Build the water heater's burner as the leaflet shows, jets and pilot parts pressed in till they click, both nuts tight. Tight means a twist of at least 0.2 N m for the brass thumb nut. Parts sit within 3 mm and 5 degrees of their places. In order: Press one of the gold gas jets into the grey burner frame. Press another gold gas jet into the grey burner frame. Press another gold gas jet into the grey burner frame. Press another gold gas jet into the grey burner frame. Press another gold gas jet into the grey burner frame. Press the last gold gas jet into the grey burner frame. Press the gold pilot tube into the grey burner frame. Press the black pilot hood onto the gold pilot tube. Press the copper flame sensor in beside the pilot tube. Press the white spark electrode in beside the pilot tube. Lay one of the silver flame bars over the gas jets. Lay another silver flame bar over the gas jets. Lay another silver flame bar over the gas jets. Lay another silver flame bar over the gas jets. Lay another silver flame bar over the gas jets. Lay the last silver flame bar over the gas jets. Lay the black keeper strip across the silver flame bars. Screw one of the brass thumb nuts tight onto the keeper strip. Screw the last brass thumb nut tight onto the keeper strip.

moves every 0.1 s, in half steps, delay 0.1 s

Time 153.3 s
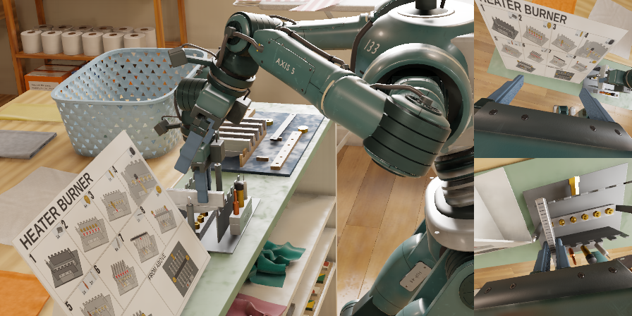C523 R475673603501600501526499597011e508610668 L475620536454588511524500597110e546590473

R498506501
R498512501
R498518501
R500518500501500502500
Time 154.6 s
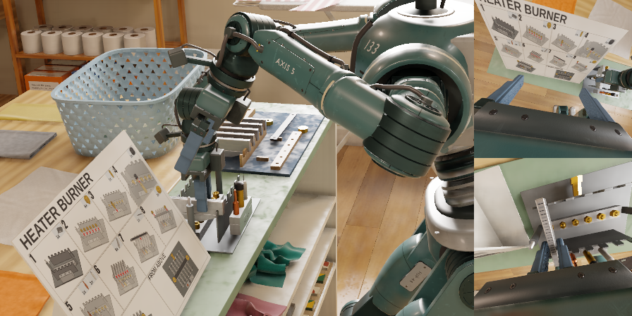C523 R475678603501600501525499597017e509613668 L475620536455588511524500597110e546590473

R500480500
R501460504
R504444528
R507440557
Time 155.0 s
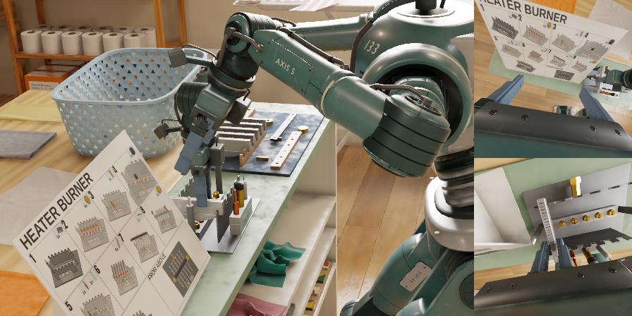C523 R475674603501600501525499597017e508611669 L475620536455588511524500597110e546590473

R512456587500502500500e519470584
R515476603
R516492611
R516500613499502498500
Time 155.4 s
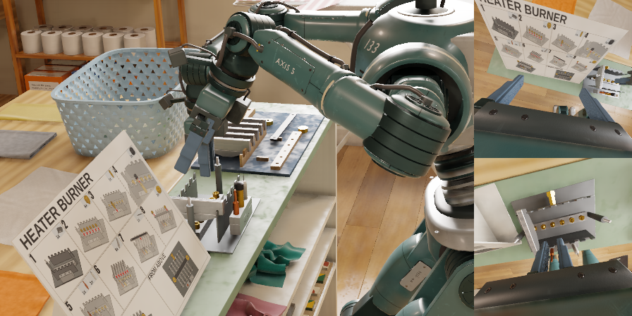C523 R477665619500600501526499596017e512605684 L475620536454588511524500597110e546590473

R517502615
R517502615e553494585
R516502613
R516502611502502499500
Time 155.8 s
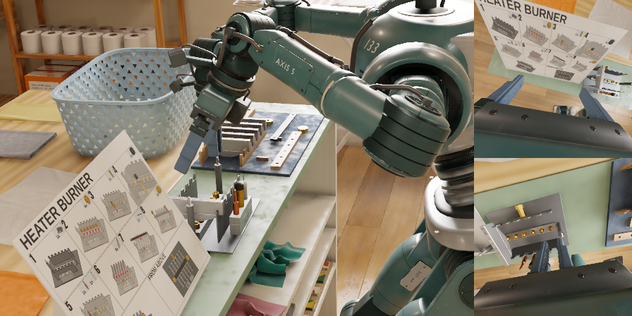C523 R481665642501600500527500596017e522605704 L475620536454588511524500597110e546590473

R517502615
R516502613
R516502613500502500500
R516506613e570496549
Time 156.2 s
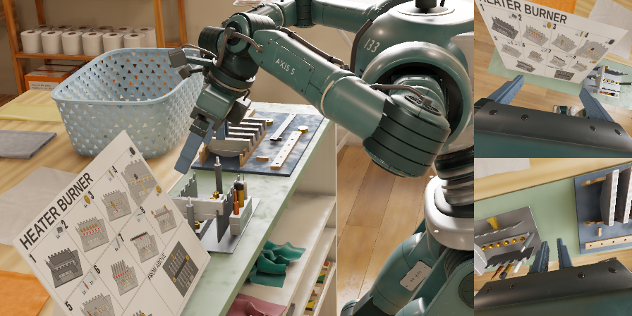C523 R485665666501600500528500596017e536606719 L475620536455588511524500597110e546590473

R517512615
R515522609502502499500
R516542598
R513558580
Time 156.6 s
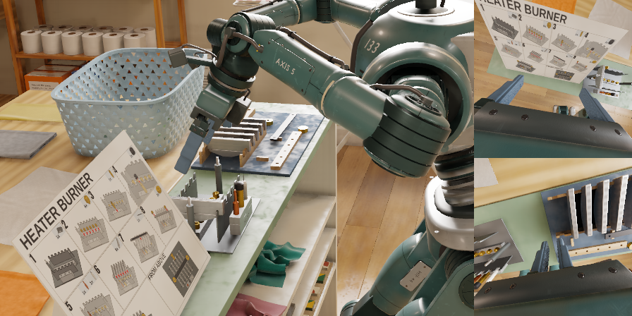C523 R488667689501600500529500596017e551606728 L475620536455588511524500597110e546590473

R507560550
R502550523
R500530506
R500510500
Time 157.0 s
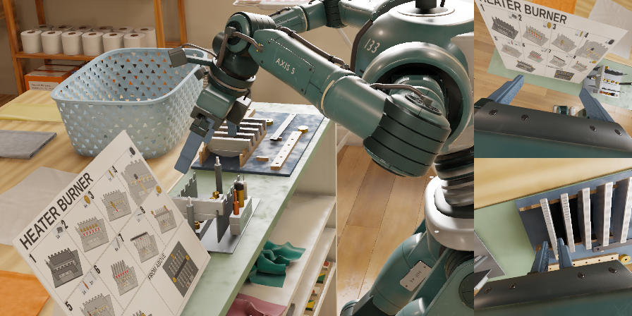C523 R490679700502600500529500596017e556611731 L475620536454588511524500597110e546590473

hold
hold
R499514498500502500505
R499526498
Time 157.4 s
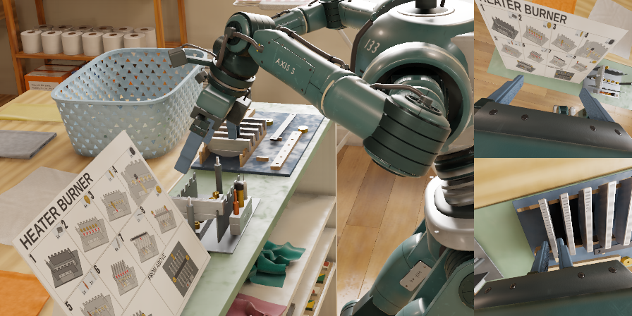C523 R490680700501600500529499596017e556611731 L475620536454588511524500597110e546590473

R500532500
R500526500
R500514500
hold
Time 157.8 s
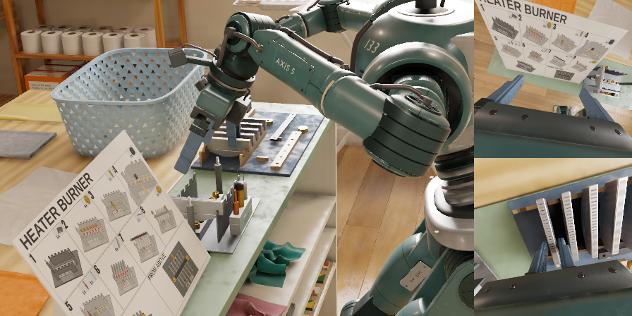C523 R490685700502600500530499595022e555613730 L475620536455588511524500597110e546590473

hold
R502500499500500500478
hold
hold
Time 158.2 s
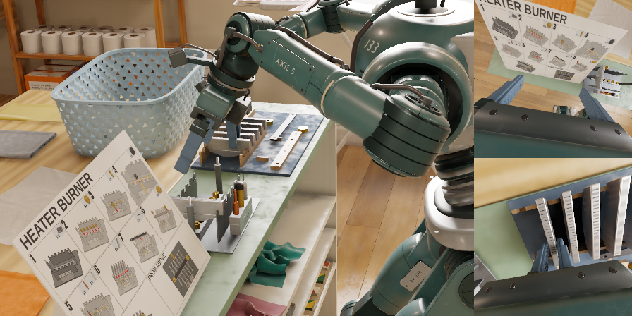C523 R490686700501600500530499595012e555613730 L475620536455588511524500597110e546590473

hold
R500498500
R500482500e501484502
R499462496e501478502
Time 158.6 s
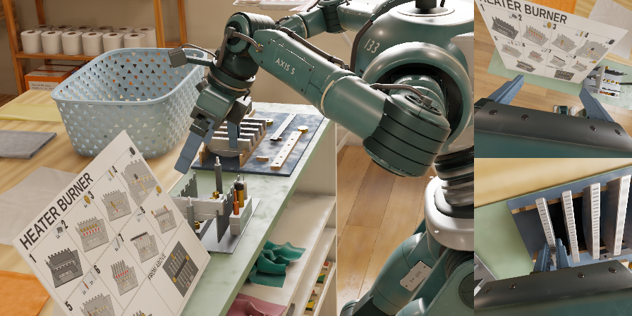C523 R490686700502600500530499595011e555613730 L475620536455588511524500597110e546590473

R495440480
R494430460500498500500
R489434434
R487444414
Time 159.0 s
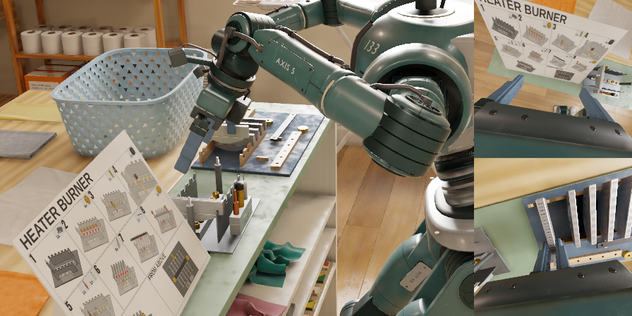C523 R489673695501600500530499596011e554609730 L475620536454588511524500597110e546590473

R485458403500498500500
R485464397
R487470396498498501500
R484468395e437482452
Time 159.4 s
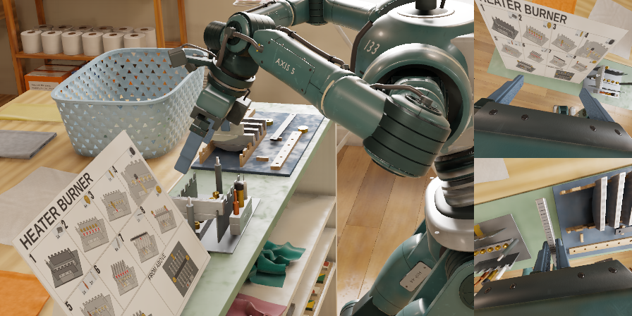C523 R487666677501600501529499596011e543606724 L475620536454588511524500597110e546590473

R485470397e436478446
R484470395
R487470396500498500500
R485468397
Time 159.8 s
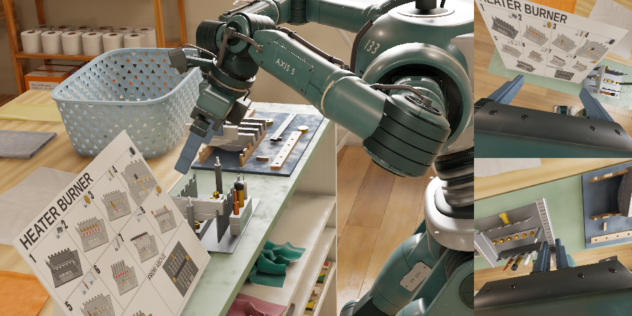C523 R483660656501600501528499596011e530603713 L475620536455588511524500597110e546590473

R486470399
R485474397498498501500
R486480395e457482420
R487492396
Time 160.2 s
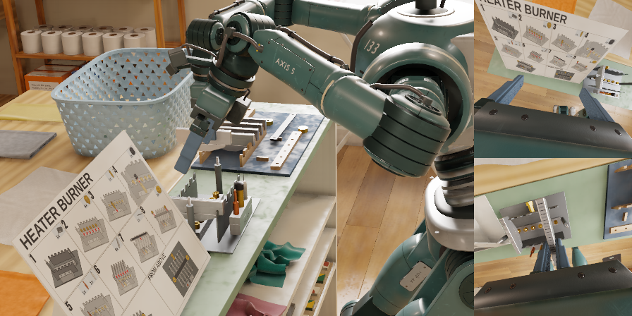C523 R480653632501600501527499596011e519600698 L475620536455588511524500597110e546590473

R487520403
R488548413500498500500
R490572440
R494584464
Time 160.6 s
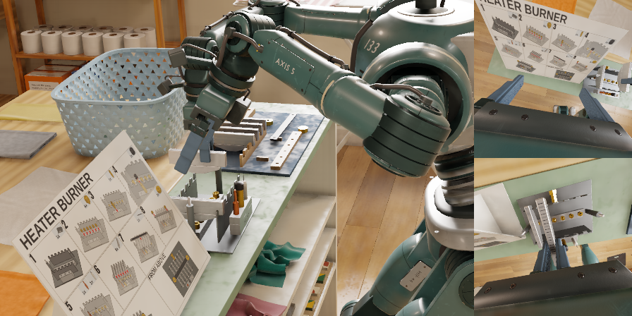C523 R477658612501600501526499597011e511601680 L475620536455588511524500597110e546590473

R497576484
R499554496
R500528500
hold
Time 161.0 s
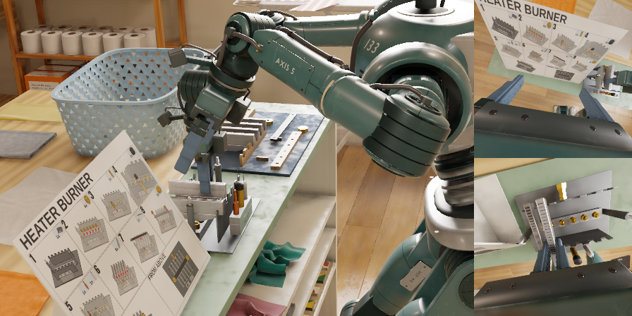C523 R476671609501600501526499597011e510609675 L475620536455588511524500597110e546590473

R501500502
R501500502
hold
hold
R500504500
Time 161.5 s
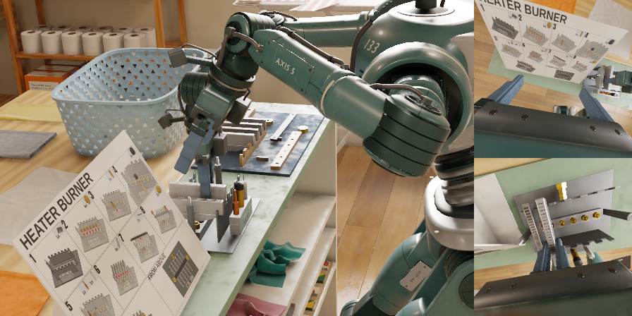C523 R477673609501600501526499597011e510610675 L475620536455588511524500597110e546590473

R500508500
R500514500
R500518500e499500498
R500520500e499500496
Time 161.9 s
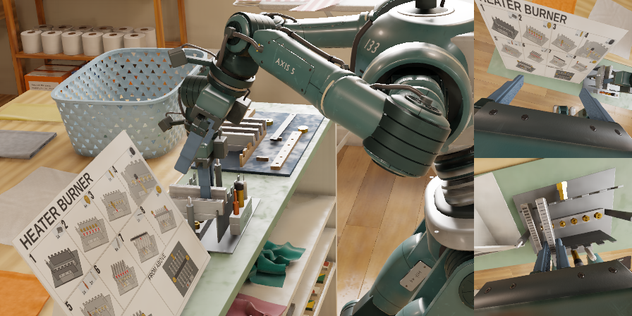C523 R477674609501600501526499597011e510611675 L475620536455588511524500597110e546590473

R500514500e499504498
R500508500
hold
hold
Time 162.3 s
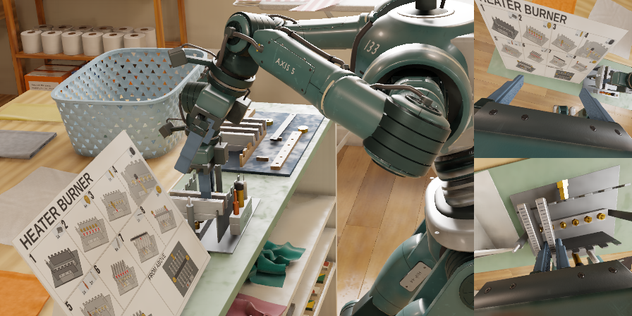C523 R477677609501600501526499597011e510611675 L475620536454588511524500597110e546590473

R500500500
R500500500500498500510
R500500500500498500506
R500496500
R500480500
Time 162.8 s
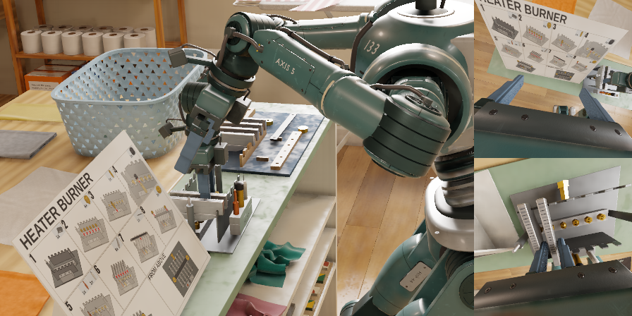C523 R477677609501600501525499597017e510611675 L475620536454588511524500597110e546590473

R502458506
R504444530500502500500
R510442558
R512456589500502500500
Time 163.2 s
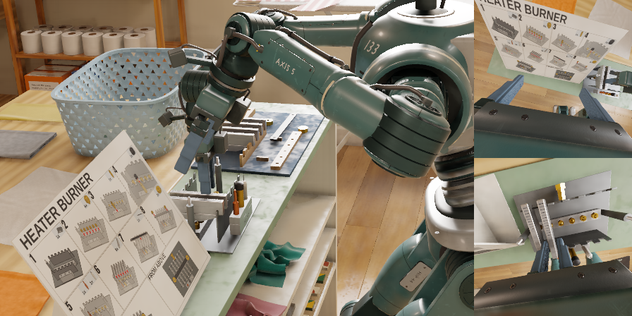C523 R477672610501600501525499597017e510608678 L475620536455588511524500597110e546590473

R516476607e538482597
R517494615500502500500e548488600
R517500615
R517502615
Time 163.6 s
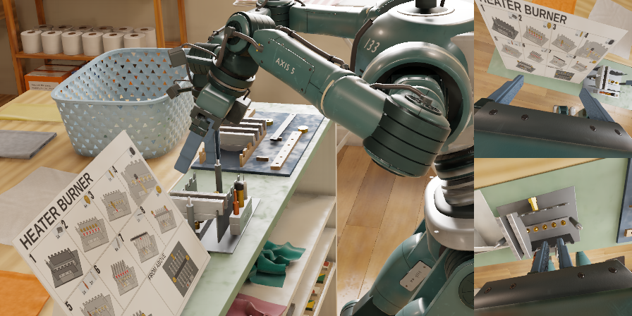C523 R480664629500600500526500597017e517604696 L475619536454588511524500597110e546590473

R517500615
R518504617502502499500
R517504615e568496567
R517502615
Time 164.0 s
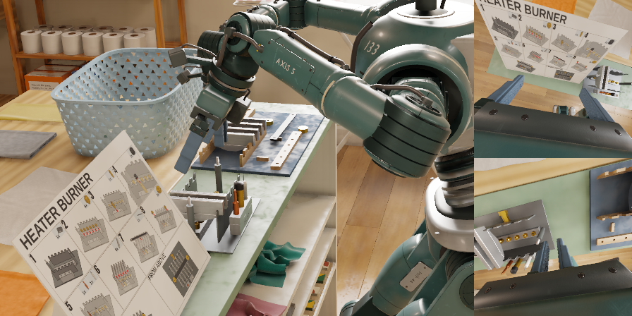C523 R484664653500600500527500596017e531605714 L475620536454588511524500597110e546590473

R519500614500502500500
R520504616
R518506617
R517512615e564500532
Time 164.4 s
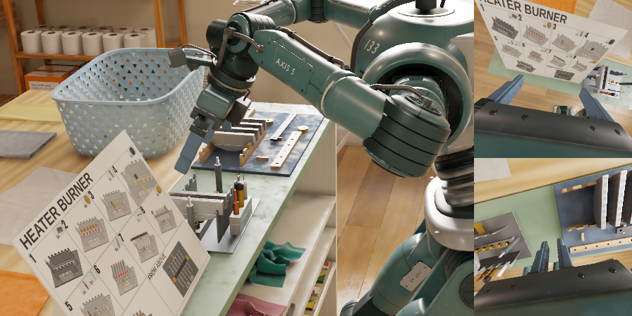C523 R488665679500600500528500596017e546605726 L475620536454588511524500597110e546590473

R517522609502502499500
R516540598
R514558582
R508562552
